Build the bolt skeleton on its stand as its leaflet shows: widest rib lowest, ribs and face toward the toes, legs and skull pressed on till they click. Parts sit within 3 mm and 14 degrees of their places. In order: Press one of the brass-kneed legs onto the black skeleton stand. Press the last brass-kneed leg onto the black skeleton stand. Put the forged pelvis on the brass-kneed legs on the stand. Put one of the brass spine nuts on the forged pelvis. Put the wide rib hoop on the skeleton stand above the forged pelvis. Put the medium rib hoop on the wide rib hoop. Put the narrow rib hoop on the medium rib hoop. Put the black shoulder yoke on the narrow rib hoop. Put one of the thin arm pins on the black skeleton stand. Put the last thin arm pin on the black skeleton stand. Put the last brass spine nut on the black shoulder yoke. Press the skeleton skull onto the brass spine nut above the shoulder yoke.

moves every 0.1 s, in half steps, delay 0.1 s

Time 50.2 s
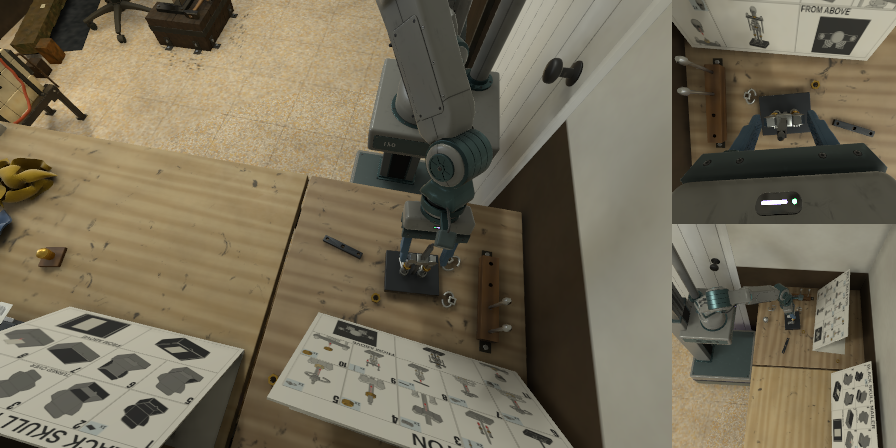C565 R537648298495594466401499510066e512547388

R498452518500500500497
R486450536499498502500
R469472551499496502500
R442502545497492501496
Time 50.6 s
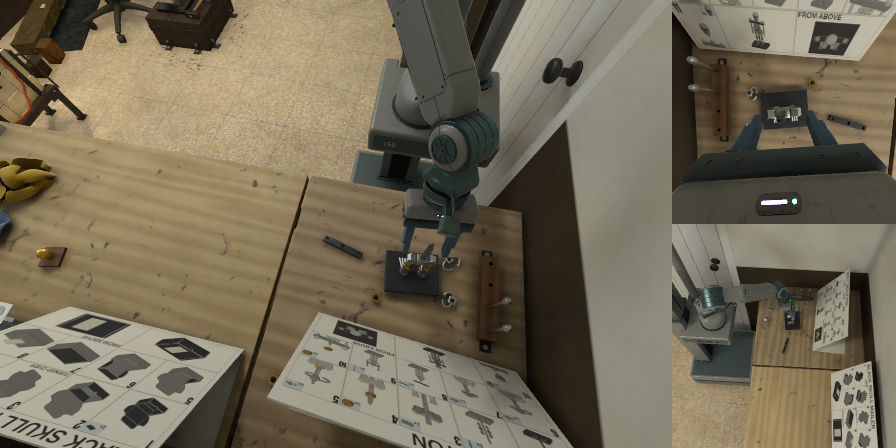C565 R535641303495594466400498509063e513543398

R420520527497490498492
R408524490497490498500
R406514458496492499497
R411504439497492501500
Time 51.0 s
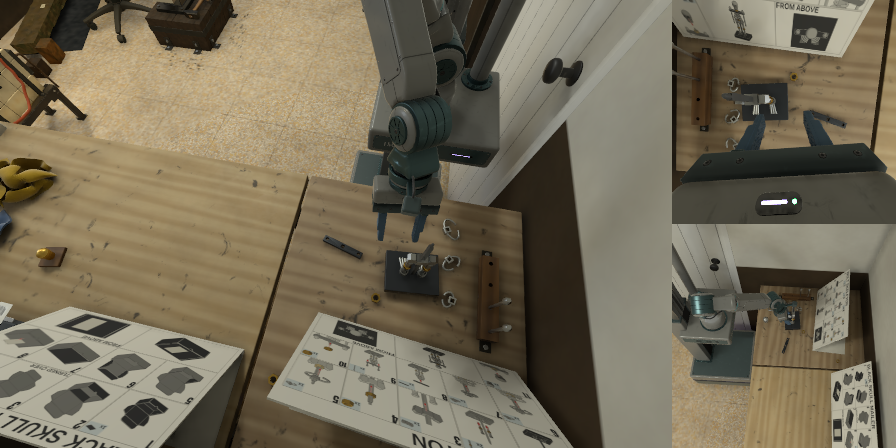C565 R520643306498593463400499503052e501549403

R412500433497492501497
R411500432497492501500
R412500430496492499497
R412498430496492499500
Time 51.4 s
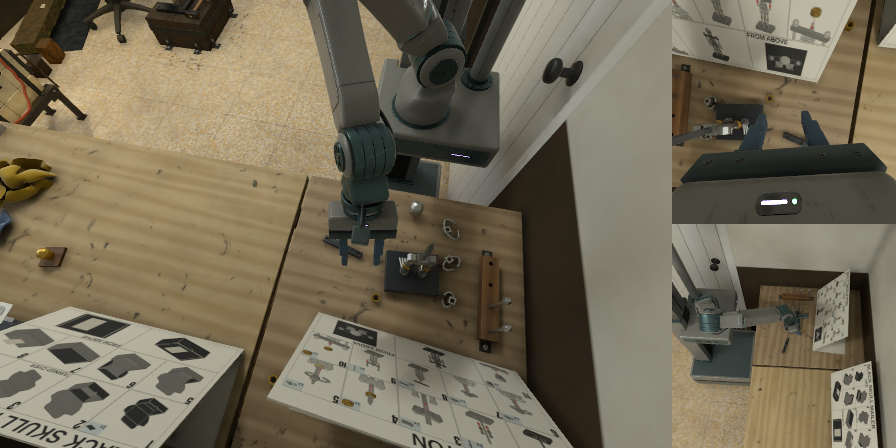C565 R502644293500592462400499497046e489561396

R411498432494492501496
R413498431494492501500
R413500431494492501497
R411500432496492499500
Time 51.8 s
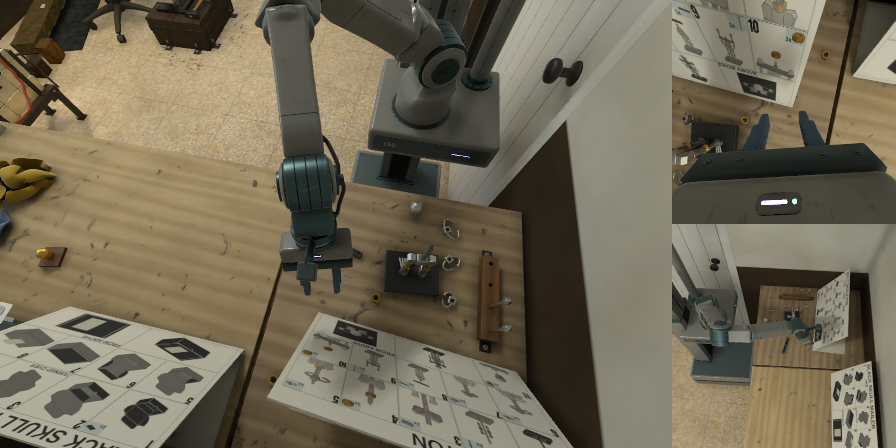C565 R484643279503591459400499492039e480575388

R411500432497492501497
R412500430494492501500
R417504426494492501500
R428518424494490501500
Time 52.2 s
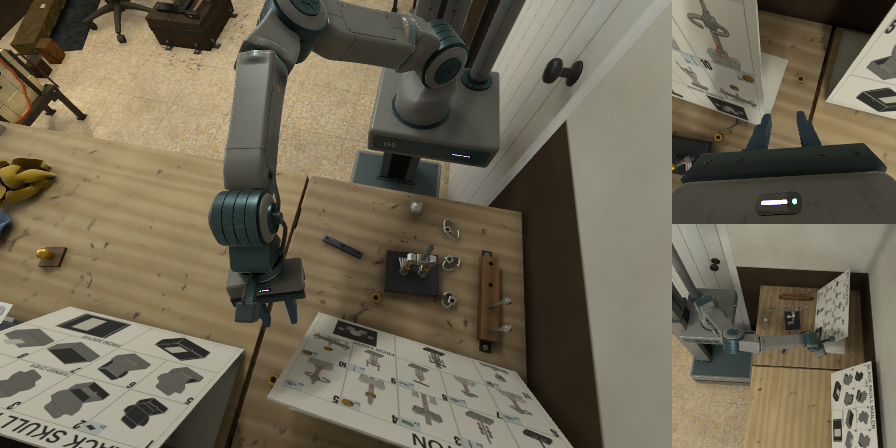C565 R466644266506590457401499486036e478589375

R446538422494490501500
R479562426494490501500
R509578434494492501497
R528586447496492499500
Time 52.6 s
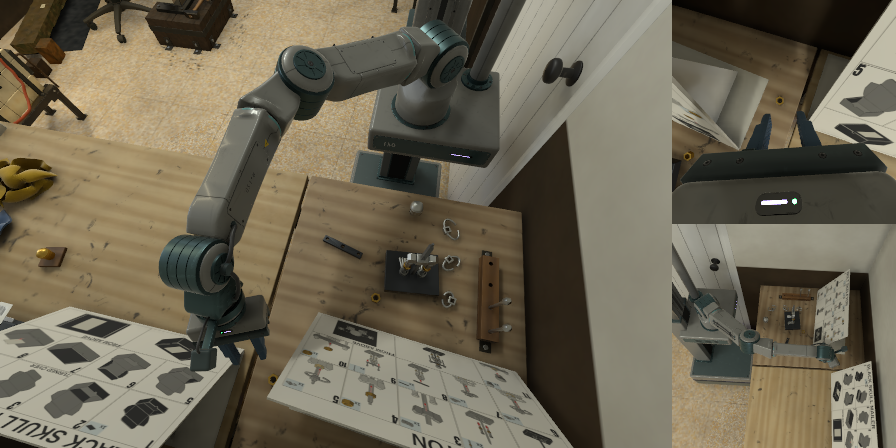C565 R457653251509589456402499479036e483605359

R530586458496494499500
R520574473
R512558486
R503530495
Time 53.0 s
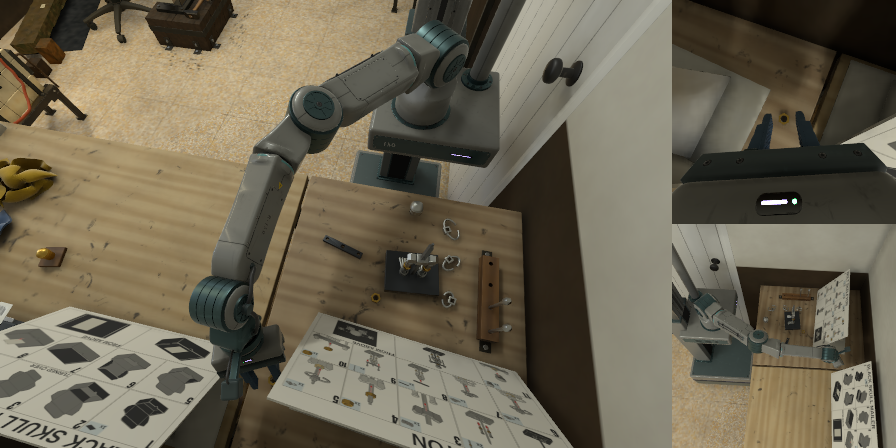C565 R462669244511588454403499475033e485614353

R500512500
hold
hold
hold
hold
